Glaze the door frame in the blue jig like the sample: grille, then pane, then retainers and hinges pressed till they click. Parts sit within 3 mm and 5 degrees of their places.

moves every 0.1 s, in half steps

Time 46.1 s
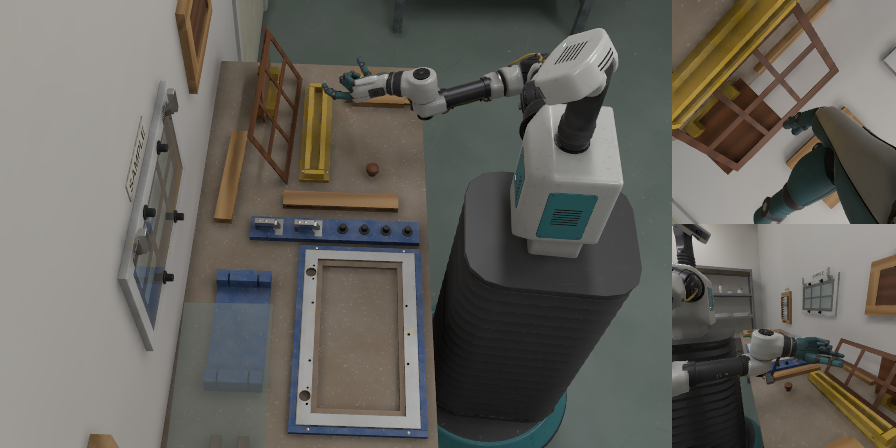C555 R516865625437507577426527438096t515488623i524605624m506606625r490540566l478539560e641850613

R491496497492504498500t500505501i500493501m500494500
R483492497484508498500t500512501i500485501m500488500
R477490494477510499500t500512501i500486501m500488500
R469488494472514497500t500513500i500489500m500488500
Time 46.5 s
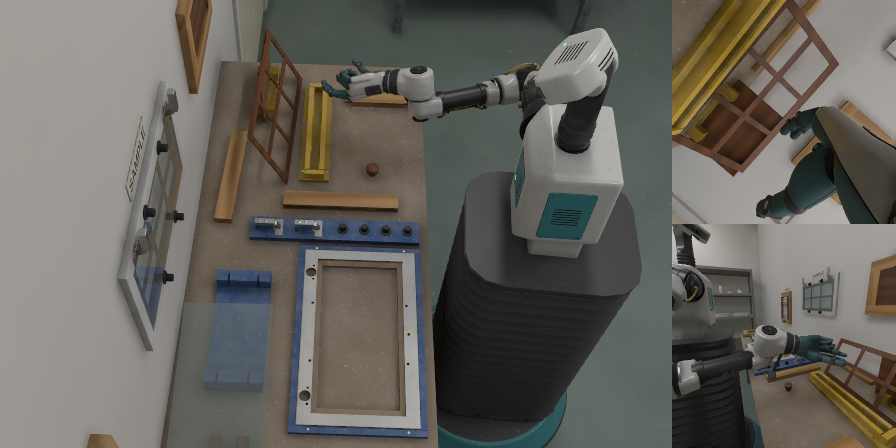C555 R514864625441514579424522439081t515498624i524592626m506596625r490540566l478539560e638857608

R464486493466516496500t500512500i500489500m500488500
R461486493463516496500t500513500i500489500m500488500
R463486491461516495500t500513500i500489500m500488500
R462486494461518495500t500512500i500488500m500488500
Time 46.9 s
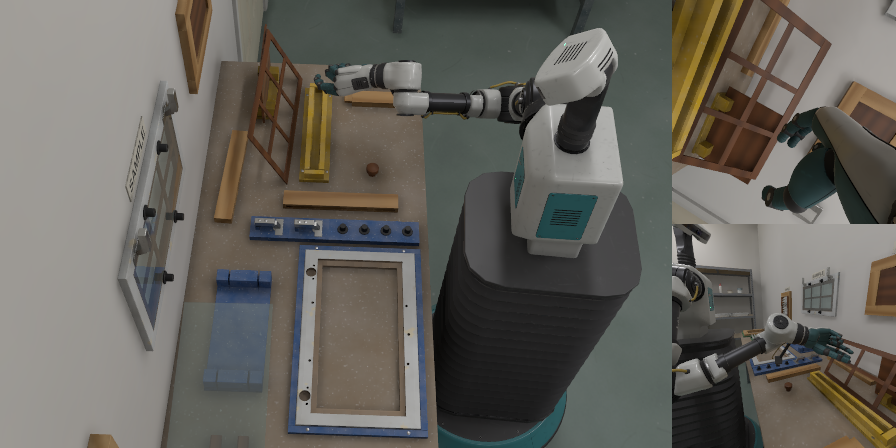C555 R508863624449534579418510443053t515512624i524580626m506582625r490540566l478539560e626866600

R463484496462518497500t500510500i500488500m500488500
R463484496462518497500t500509500i500494500m500489500
R466486496462518497500t500507500i500495500m501495500
R466486496463518496500t500503500m501496500
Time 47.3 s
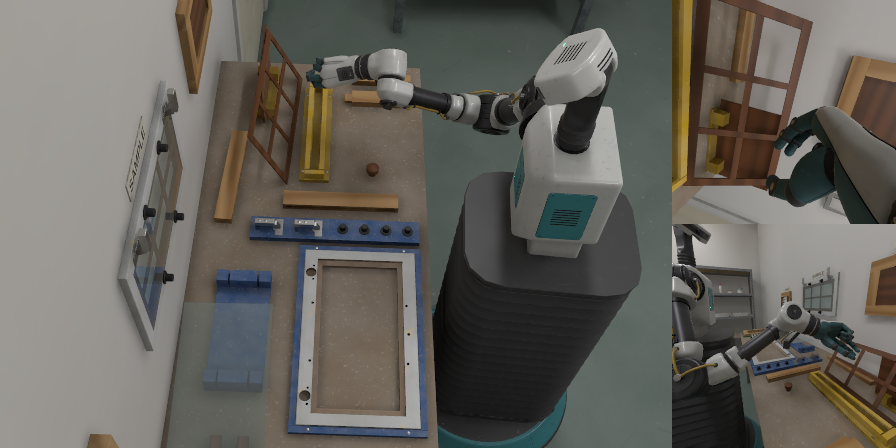C555 R501862624459555573412499452030t515524624i524569626m506569625r490540566l478539560e611869595

R464486498463518496500t500499500i500498500m500499500
R464484498463518496500t500505499i499496499m500495499r500500499l501501499
R464484498462518497500t500502500i500500499m500499500r500501500l501500500
R464484498462518497500
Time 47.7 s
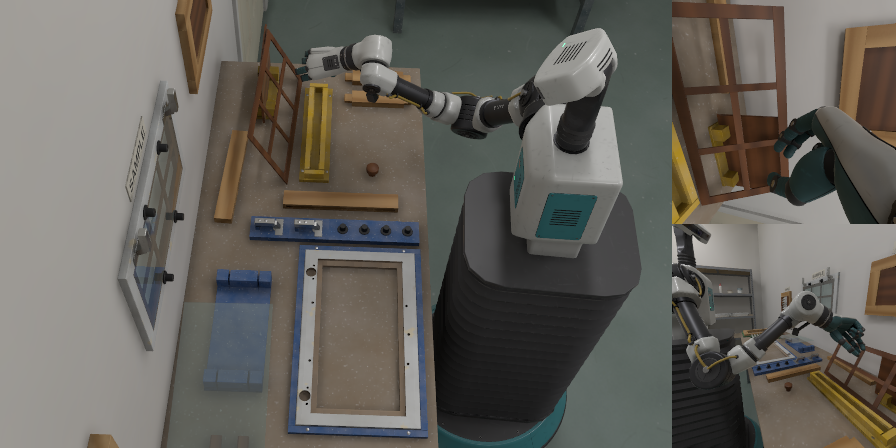C555 R494861623469572562407491464023t515527624i523565625m506566625r490540566l479539560e597868592

R464486498462516497500i500502500r500500501
R464486498462518497500m500501500
R467486498462518497500
R467486498462518497500
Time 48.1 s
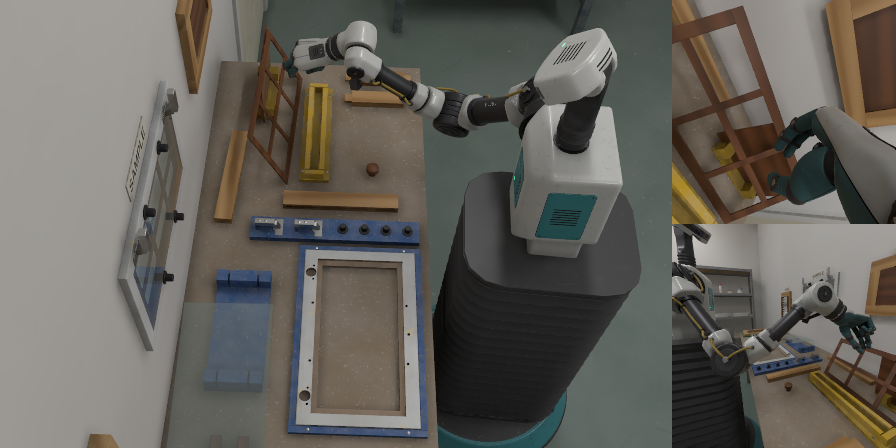C555 R489860623476585547404486476026t515526624i523567625m507567625r490540567l479539560e585863590

R467486498464516498500
R466486499463518499500
R466486499462518497500
R467486501462518497500
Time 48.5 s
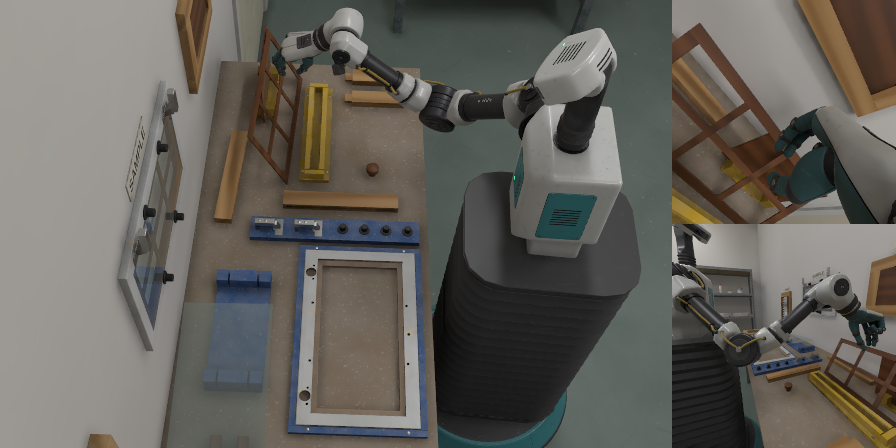C555 R481858622483595525402484493026t515526624i523567625m507567625r490540567l479539560e576857589

R466488499464516498500
R464492500469514497500
R458498499474512498500
R454502500483508500500
